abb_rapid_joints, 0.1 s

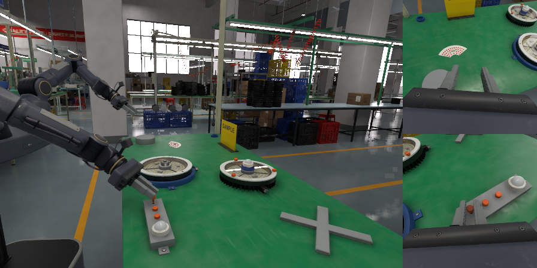R joints 44 70 39 81 24 -35 104, 696 -382 55, 80 -22 -56, -27 -96 0, 14. L joints 73 46 70 125 42 -32 79, 520 285 204, 80 -11 -59, -14 -99 -1, 45. Torso joints 574. Base. Camera 779 -1023 385, 9 97 -22, 100 -9 3
T_ROB_R: MoveAbsJ [44.2,69.9,39.1,80.7,24.3,-35.1,104.1], vmax, fine, tool0;
T_ROB_R: g_MoveTo 14.2;
T_ROB_L: MoveAbsJ [73.2,45.6,69.8,125.5,42.0,-31.6,79.2], vmax, fine, tool0;
T_ROB_L: g_MoveTo 45.0;
Set_torso [573.7];
Set_base [0.0,0.0,0.0];

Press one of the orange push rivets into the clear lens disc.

T_ROB_R: MoveAbsJ [42.2,64.1,38.7,83.3,30.5,-33.0,100.9], vmax, fine, tool0;
T_ROB_R: g_MoveTo 0.2;
Set_base [-0.1,0.1,0.0];
